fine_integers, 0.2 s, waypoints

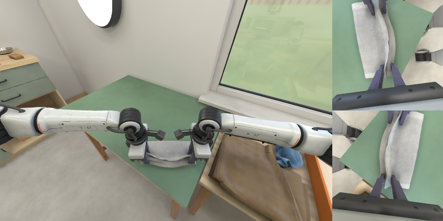R 418 -110 20, 7 7 -100, 100 0 7, 27. L 417 85 20, 8 -8 -99, -100 0 -8, 26. Base. Head 0 41. Camera 153 0 531, 75 0 -66, 0 -100 0
41819,-10984,2032,-22203,-22169,-1482,2723,41688,8547,2010,-22120,22244,-1683,2640,0,0,0,11,7199

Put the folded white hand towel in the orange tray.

42115,-10984,1731,-22221,-22179,-1510,2231,42100,8647,1611,-22183,22285,-1574,2243,0,-4,-2,5,7199
